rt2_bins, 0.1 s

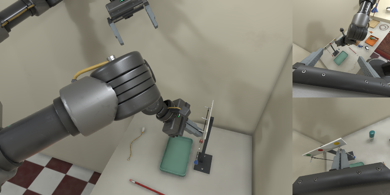R 695 -189 1048, 68 -36 -64, -66 -68 -32, 3. L 600 64 1309, 11 -78 -62, -93 14 -35, 110. Camera 330 -572 1616, 33 70 -64, 90 -43 0

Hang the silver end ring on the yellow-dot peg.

0 128 128 128 128 128 128 196 128 128 128 128 128 128 0
